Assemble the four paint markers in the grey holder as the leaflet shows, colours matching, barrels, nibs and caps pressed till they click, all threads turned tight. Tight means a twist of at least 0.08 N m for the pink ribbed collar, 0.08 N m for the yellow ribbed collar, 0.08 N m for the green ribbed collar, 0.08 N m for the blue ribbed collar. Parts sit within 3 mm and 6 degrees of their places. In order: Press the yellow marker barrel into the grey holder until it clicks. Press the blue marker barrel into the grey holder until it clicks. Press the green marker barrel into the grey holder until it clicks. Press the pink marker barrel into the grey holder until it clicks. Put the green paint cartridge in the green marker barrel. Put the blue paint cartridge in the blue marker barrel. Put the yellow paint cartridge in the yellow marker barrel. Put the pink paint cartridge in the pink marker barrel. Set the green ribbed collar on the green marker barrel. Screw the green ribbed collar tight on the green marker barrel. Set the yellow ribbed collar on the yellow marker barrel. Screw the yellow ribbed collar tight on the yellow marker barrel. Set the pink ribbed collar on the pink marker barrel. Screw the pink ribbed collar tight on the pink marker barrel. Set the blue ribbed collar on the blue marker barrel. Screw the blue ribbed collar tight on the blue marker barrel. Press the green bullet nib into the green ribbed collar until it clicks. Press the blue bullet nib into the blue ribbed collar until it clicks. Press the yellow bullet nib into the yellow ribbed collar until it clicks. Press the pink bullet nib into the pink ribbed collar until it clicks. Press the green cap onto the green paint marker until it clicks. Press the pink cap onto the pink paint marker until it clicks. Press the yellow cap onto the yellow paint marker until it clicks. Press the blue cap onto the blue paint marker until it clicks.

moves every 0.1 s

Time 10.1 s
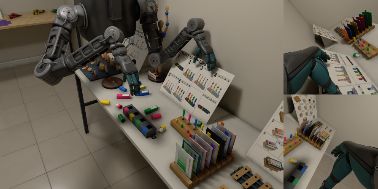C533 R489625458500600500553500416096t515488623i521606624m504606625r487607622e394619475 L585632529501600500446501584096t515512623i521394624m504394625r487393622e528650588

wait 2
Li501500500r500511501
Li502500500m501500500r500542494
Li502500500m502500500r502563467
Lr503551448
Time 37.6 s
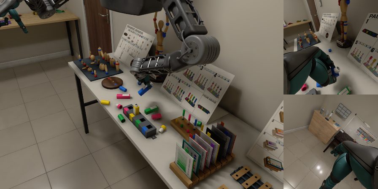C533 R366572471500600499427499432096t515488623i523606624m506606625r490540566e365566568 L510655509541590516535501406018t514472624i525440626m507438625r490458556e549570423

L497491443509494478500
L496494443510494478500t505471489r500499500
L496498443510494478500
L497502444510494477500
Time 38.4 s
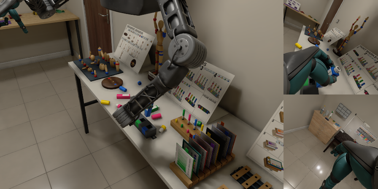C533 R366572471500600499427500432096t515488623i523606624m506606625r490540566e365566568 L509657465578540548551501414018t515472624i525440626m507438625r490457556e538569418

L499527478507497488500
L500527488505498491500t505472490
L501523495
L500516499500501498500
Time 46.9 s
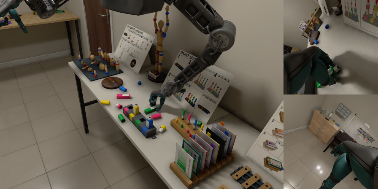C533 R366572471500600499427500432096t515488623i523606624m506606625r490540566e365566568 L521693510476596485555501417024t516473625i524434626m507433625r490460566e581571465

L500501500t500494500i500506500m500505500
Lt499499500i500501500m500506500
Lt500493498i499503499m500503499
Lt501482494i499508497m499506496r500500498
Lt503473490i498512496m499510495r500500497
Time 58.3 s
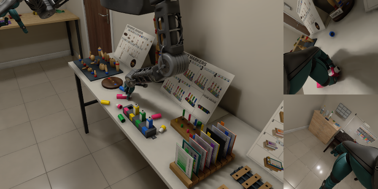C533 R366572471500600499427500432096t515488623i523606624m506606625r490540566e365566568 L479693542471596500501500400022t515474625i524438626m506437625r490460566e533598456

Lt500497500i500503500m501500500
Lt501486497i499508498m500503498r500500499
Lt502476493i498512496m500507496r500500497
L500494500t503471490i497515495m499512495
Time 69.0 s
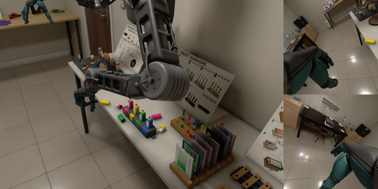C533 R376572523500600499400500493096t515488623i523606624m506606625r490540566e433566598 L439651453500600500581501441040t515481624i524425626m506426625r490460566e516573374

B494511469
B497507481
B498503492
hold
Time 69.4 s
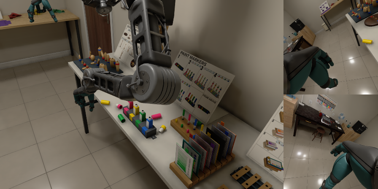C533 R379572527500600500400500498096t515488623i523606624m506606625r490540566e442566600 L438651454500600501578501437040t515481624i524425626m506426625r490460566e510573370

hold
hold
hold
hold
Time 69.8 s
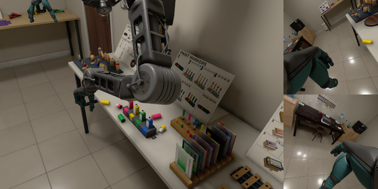C533 R379572527500600500400500497096t515488623i523606624m506606625r490540566e442566599 L438651454500600501578501437040t515481624i524425626m506426625r490460566e510573370

hold
L505500501500502500500i500501500
L512500503500505500500t500494499i500504499m500502499
L521500505500506500500t500498500i500503500m500503500
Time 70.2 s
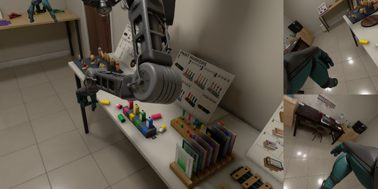C533 R379572527500600500400500498096t515488623i523606624m506606625r490540566e442566599 L440651454500600501576501435038t515479624i524427626m506426625r490460566e510572370

L529500506500507500500t500494499i500504499r500500499
L539501508500509500500t500501500i500500501r500500501
L548501510499510499500i500499500
L556501513499511499500i500499500r500500501
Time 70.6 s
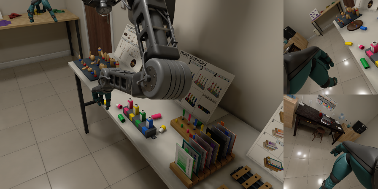C533 R379572527500600500400500497096t515488623i523606624m506606625r490540566e442566599 L460651458500600500565500424034t515477624i524428626m506428625r490460567e515567367

L560502514500511500500
L563503514500512500500
L564503514500512499500
L564503514499512499500
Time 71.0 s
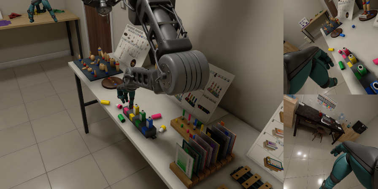C533 R379572527500600500400500497096t515488623i523606624m506606625r490540566e442566599 L488652464500600500551499414034t515478624i524428625m506428625r490460567e525562367

L564504514499512499500
L564505514500511500500
L563505514500511500500
L564506514499512499500
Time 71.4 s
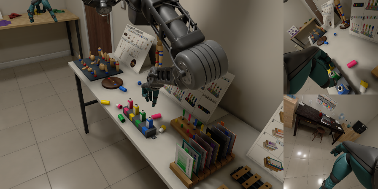C533 R379572527500600500400500497096t515488623i523606624m506606625r490540566e442566599 L516654470500600499535499406034t515478624i524428625m506428625r490460567e536559371

L563507514499512499500e519498512
L562508514500512499500e513502511
L560510513500512500500e509507511
L553512512500511500500e506510511
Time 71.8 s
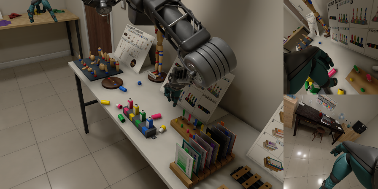C533 R379572527500600500400500498096t515488623i523606624m506606625r490540566e442566599 L540658475500600498519498402034t515478624i524428625m506428625r490460567e543560376

L545513511500510499500e507510513
L534515507500508499500e507509513
L525517505500507500500e504510511
L513516502
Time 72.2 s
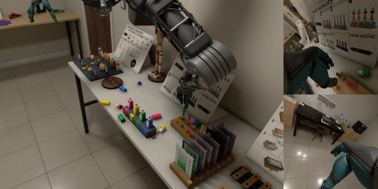C533 R379572527500600500400500498096t515488623i523606624m506606625r490540566e442566599 L556665479499600497506498400034t515478624i524428625m506428625r490460567e546564382

L503513501500502499500
L500507500
hold
L500500500
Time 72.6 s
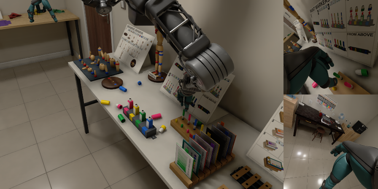C533 R379572527500600500400500498096t515488623i523606624m506606625r490540566e442566599 L557668479500600497505497400034t515478624i524428625m506428625r490460567e546566383

hold
hold
hold
L500504500t500496500i500504500m500505500
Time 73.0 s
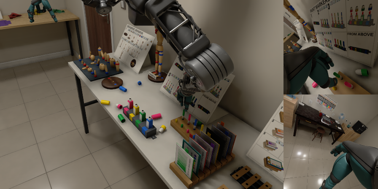C533 R379572527500600500400500498096t515488623i523606624m506606625r490540566e442566599 L557668479500600497505497400034t515478624i524429625m506429625r490460567e546566383

L500508500
L500510500i500504500m500505500
L500511500t500497500i500505500m500505500
L500511500t500497500m500505500
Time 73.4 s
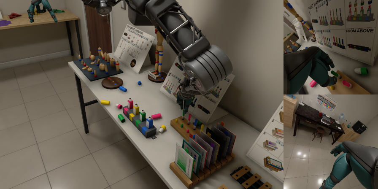C533 R379572527500600500400500498096t515488623i523606624m506606625r490540566e442566599 L557673479500600497505497400023t515473624i524435625m506436625r490460567e546568385

L500509500i500505500m500505500
L500504500t500497500i500505500m500505500
L500501500t500497500i500505500m500505500
Lt500497500i500505500m500505500
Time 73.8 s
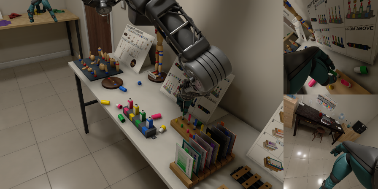C533 R379572527500600500400500498096t515488623i523606624m506606625r490540566e442566599 L557674479500600497505497400014t515470624i524440625m506442625r490460567e546569386

Lt500496500i500505500m500505500
L500500500i500505500m500505500
Lt499496500i500505500m500505500
Lt499496500i500505500m500504500
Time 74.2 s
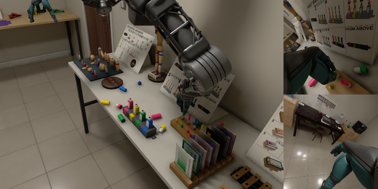C533 R379572527500600500400500498096t515488623i523606624m506606625r490540566e442566599 L557674479500600497505497400005t515467624i524446626m506447626r490460567e546569386

Lt499500500i500502500m500501500
Lt501496499i499502499m500502499r500500499
L500499500t501491497i499503498m499504497r500500497
L500494500t502488496i499504498m499505497
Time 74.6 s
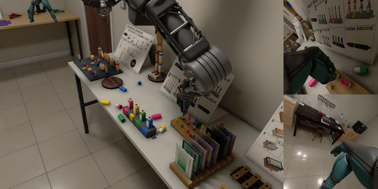C533 R379572527500600500400500498096t515488623i523606624m506606625r490540566e442566599 L556674479500600497505497400002t515465624i524447625m506449625r490460565e546569386

L500487500t501493498i499503499m500503498r500500497
L500482500i498505498r500500497
L500478500499500500500i498506498m500502500
L500475500t500494499r500500497
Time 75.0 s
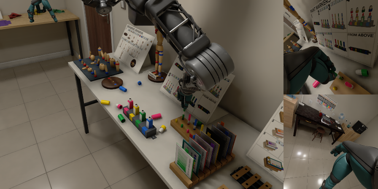C533 R379572527500600500400500498096t515488623i523606624m506606625r490540566e442566599 L557665479500600497505497400001t516465624i524446626m506450624r490460561e546566383

L498473500500498501500
L490471499500496501500m500501499r500499497e498487488
L480470498500493500500e489492485
L466471497500490500500e487492484
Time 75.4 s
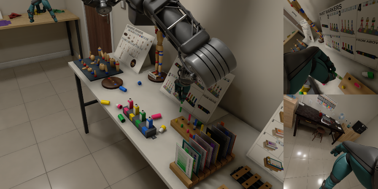C533 R379572527500600500400500498096t515488623i523606624m506606625r490540566e442566599 L550652478500600497513497401001t515465624i524446626m506450624r490459558e544561377

L457472497500488500500t501493498r500499498e489491486
L448475496500486500500e489493488
L443479495500485501500t501492497i499507497e488496490
L441484495500485501500t500493498i499506498m500501500r500499499
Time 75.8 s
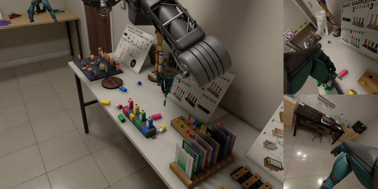C533 R379572527500600500400500498096t515488623i523606624m506606625r490540566e442566599 L527642476501600497533497406001t515464624i524447625m506450624r490458556e538558371

L443489496500485500500t501492497i498507497m500502499
L449496496500487500500t501494498i498506498m500501500
L458503496499488500500
L469511497499490501500
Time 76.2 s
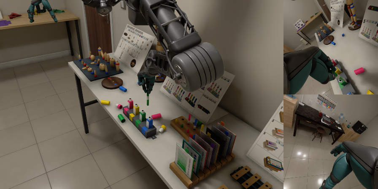C533 R379572527500600500400500498096t515488623i523606624m506606625r490540566e442566599 L506641475502600497551496414001t515464624i524447626m506450625r490457556e534561371

L480516499500493501500
L490517499500496500500
L496513500
L499507500
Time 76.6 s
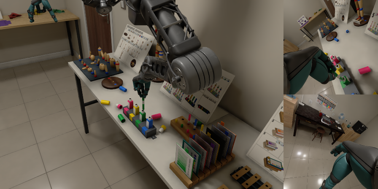C533 R379572527500600500400500498096t515488623i523606624m506606625r490540566e442566599 L502648474502600497555496417001t515464624i524447626m506450625r490457556e534564373

L500503500500500501500
hold
hold
L500501500501500500500
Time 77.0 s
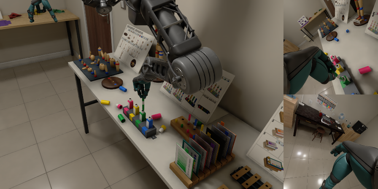C533 R379572527500600500400500498096t515488623i523606624m506606625r490540566e442566599 L502648475501600497555497417001t515464624i524447626m506450625r490457556e535565374

L500502500502500500500
L500502500502500501500
L500503501
L500505501501500500500
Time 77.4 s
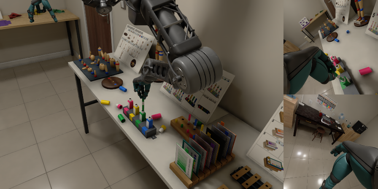C533 R379572527500600500400500498096t515488623i523606624m506606625r490540566e442566599 L502649475501600499555499417001t515464624i524447626m506450625r490457556e535564374

L500506500
L500507499
L500507500
L500507500
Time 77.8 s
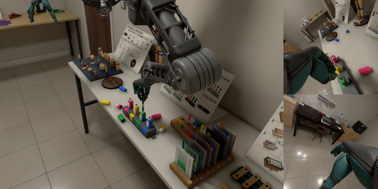C533 R379572527500600500400500498096t515488623i523606624m506606625r490540566e442566599 L502652475501600500555500417001t515464624i524447626m506450625r490457556e535565374

L500507500
hold
hold
hold
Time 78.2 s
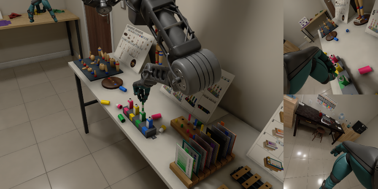C533 R379572527500600500400500498096t515488623i523606624m506606625r490540566e442566599 L502654475501600500555500417001t515464624i524447626m506450625r490457556e535566375

L500504500
L500510500501500501500
L500515500
L501518500
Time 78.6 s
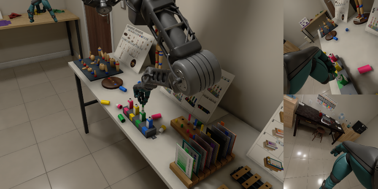C533 R379572527500600500400500498096t515488623i523606624m506606625r490540566e442566599 L502659475500600501555501417001t515464624i524447626m506450625r490457556e536567376

L499520499
L499520500
L500516500
L500512500
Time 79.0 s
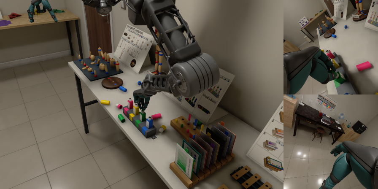C533 R379572527500600500400500498096t515488623i523606624m506606625r490540566e442566599 L502667475500600501555501417001t515464624i524447626m506450625r490457556e536571379

L500508499
L500504500
L500502500
hold
